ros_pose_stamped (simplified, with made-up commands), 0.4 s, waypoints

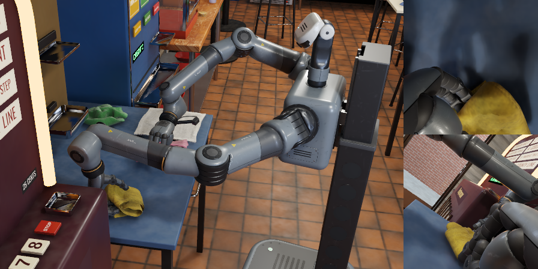R 498 257 841, -2 53 -85, -5 85 53, 0, tips 24 43 81, 23 47 124, 6 44 75, -13 40 67. L 539 466 813, -54 -60 -59, -39 -45 80, 50, tips 17 -13 124, 27 -80 125, 6 -80 124, -16 -80 121. Base. Camera -99 1521 1705, 29 -83 -48, -94 -35 3
right_pose: {position: {x: 0.4977, y: 0.2569, z: 0.8408}, orientation: {x: 0.025, y: -0.961, z: -0.277, w: 0.004}}
right_gripper: {position: 0.0000}
right_thumb: {thumb_x: 0.0237, thumb_y: 0.0434, thumb_z: 0.0807}
right_index: {index_x: 0.0235, index_y: 0.0469, index_z: 0.1237}
right_middle: {middle_x: 0.0056, middle_y: 0.0441, middle_z: 0.0753}
right_ring: {ring_x: -0.0131, ring_y: 0.0404, ring_z: 0.0668}
left_pose: {position: {x: 0.5391, y: 0.4656, z: 0.8133}, orientation: {x: 0.835, y: -0.316, z: -0.166, w: 0.419}}
left_gripper: {position: 0.0502}
left_thumb: {thumb_x: 0.0166, thumb_y: -0.0135, thumb_z: 0.1235}
left_index: {index_x: 0.0266, index_y: -0.0799, index_z: 0.1247}
left_middle: {middle_x: 0.0056, middle_y: -0.0804, middle_z: 0.1244}
left_ring: {ring_x: -0.0156, ring_y: -0.0802, ring_z: 0.1211}
base: {forward: 0.0000, left: 0.0000, turn_left: 0.000}

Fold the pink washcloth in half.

right_thumb: {thumb_x: 0.0238, thumb_y: 0.0438, thumb_z: 0.0801}
right_index: {index_x: 0.0235, index_y: 0.0458, index_z: 0.1239}
right_middle: {middle_x: 0.0056, middle_y: 0.0441, middle_z: 0.0752}
right_ring: {ring_x: -0.0130, ring_y: 0.0406, ring_z: 0.0667}
left_pose: {position: {x: 0.5544, y: 0.4788, z: 0.8334}, orientation: {x: 0.837, y: -0.330, z: -0.165, w: 0.405}}
left_gripper: {position: 0.0500}
left_thumb: {thumb_x: 0.0165, thumb_y: -0.0138, thumb_z: 0.1235}
left_index: {index_x: 0.0266, index_y: -0.0804, index_z: 0.1246}
left_middle: {middle_x: 0.0056, middle_y: -0.0808, middle_z: 0.1248}
left_ring: {ring_x: -0.0160, ring_y: -0.0804, ring_z: 0.1213}
